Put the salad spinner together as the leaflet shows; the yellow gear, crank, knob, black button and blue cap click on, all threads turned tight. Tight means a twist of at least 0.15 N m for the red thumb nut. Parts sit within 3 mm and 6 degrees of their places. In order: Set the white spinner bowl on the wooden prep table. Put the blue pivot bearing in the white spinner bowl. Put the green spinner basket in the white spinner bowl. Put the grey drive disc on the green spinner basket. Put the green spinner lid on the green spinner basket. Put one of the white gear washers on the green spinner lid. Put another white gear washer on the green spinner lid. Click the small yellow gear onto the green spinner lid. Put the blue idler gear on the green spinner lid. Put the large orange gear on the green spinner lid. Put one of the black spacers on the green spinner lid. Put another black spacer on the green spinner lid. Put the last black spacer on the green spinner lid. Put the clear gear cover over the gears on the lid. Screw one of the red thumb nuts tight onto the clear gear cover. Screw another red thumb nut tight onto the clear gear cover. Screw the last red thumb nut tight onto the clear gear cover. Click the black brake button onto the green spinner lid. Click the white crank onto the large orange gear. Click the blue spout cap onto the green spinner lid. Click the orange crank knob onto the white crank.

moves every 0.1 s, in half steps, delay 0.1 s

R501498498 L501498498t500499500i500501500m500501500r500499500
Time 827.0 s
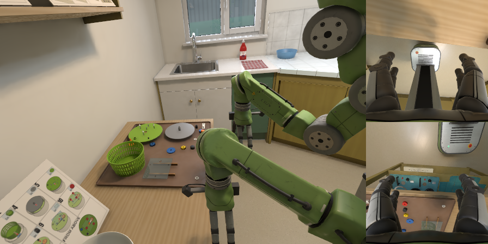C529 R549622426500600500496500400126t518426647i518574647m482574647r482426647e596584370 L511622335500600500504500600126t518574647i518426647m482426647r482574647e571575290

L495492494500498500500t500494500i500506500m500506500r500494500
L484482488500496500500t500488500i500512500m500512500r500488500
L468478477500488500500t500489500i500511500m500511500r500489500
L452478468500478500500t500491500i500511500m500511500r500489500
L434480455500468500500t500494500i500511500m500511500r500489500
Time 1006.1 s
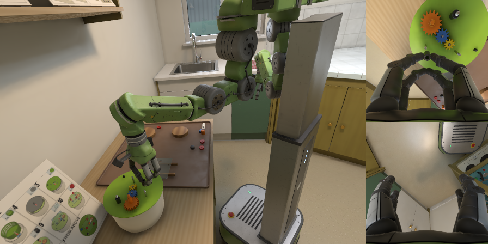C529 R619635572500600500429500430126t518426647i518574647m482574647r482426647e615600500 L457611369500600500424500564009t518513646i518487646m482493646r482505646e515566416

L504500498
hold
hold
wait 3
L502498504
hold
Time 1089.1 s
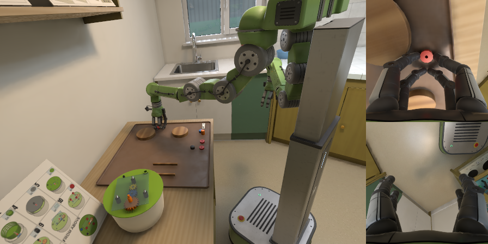C529 R635648564500600500428500430126t518426647i518574647m482574647r482426647e630612492 L446651521499600500542500591024t518519646i518479647m482493647r482508647e507577473

Lt500491497i500515495m500512494r500489494
Lt500486495i500522492m500519489r500482490
Lm500519489r500482490
Lt500486495
hold
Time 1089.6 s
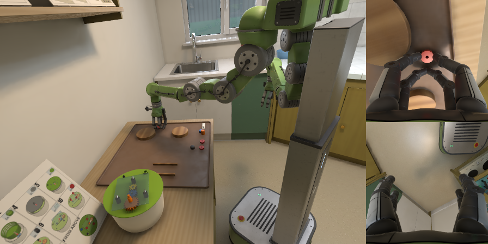C529 R635648564500600500428500430126t518426647i518574647m482574647r482426647e630612492 L446651521499600500542500591019t518518646i518482646m482495646r482506646e507577473

hold
L502488497
L503476492
L500466476501496498500
L499460457501490498500
L497462443500468500500
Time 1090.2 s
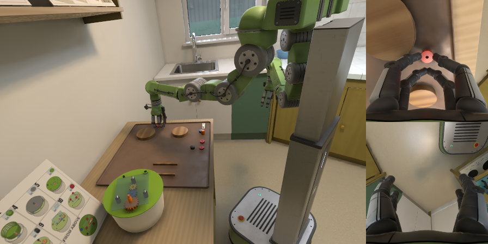C529 R635648564500600500428500430126t518426647i518574647m482574647r482426647e630612492 L446647518500600501541500591019t518518646i518482646m482495646r482506646e508577472

L496466438498446499500
L496470433498432499500
L495470432498426499500
L494472429498424499500
L494472429498424499500
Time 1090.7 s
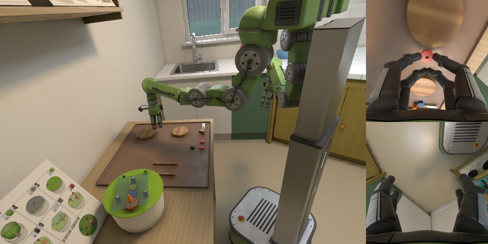C529 R635648564500600500428500430126t518426647i518574647m482574647r482426647e630612492 L445638502499600501490499599019t518518646i518482646m482495646r482506646e511580462

L495474428498424499500
L495474428498424499500
L495474428498424499500
L495476428498424499500
L495478428500424500500
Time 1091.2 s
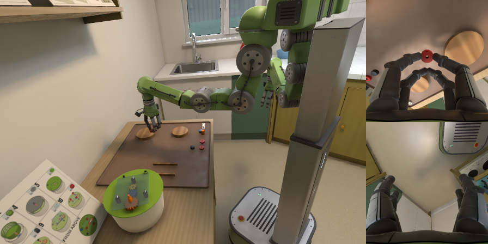C529 R635648564500600500428500430126t518426647i518574647m482574647r482426647e630612492 L444632484499600500430499571019t518517646i518482646m482495646r482506646e513583453

L495478428500424500500
L495478428500424497500
L495476428500424497500
L494478427498424499500
L494478427498426499500
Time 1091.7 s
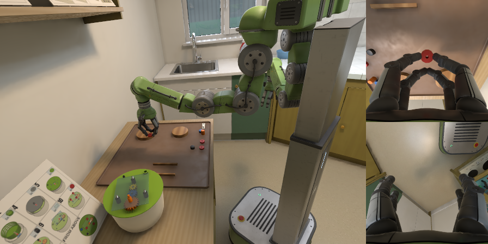C529 R635648564500600500428500430126t518426647i518574647m482574647r482426647e630612492 L442626465500600501401500511019t518517646i518482646m482495646r482506646e514584445

L495480428498426499500e500488473
L495478428500426500500e501482471
L495478428500426500500e503478472
L498480427498426499500e500478473
L497482429498426499500
